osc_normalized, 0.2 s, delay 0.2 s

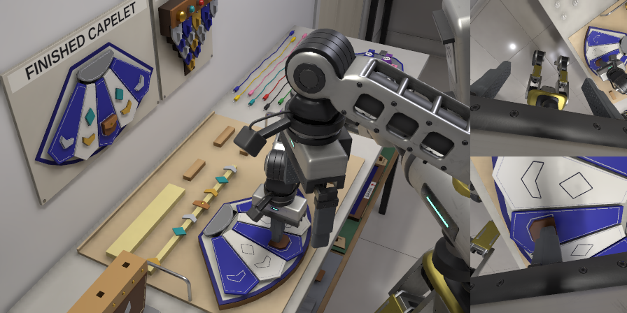R 321 -232 879, 0 0 -100, 76 -65 1, 0. L 392 95 1299, 0 0 -100, 0 -100 0, 110. Base. Camera 587 583 1800, -16 -76 -63, -98 21 0

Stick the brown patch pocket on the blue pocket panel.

[0.061, -0.072, 0.068, 0.000, 0.000, 0.000, 1.00, 0.000, 0.000, 0.000, 0.000, 0.000, 0.000, -1.00, 0.000, 0.000, 0.000]
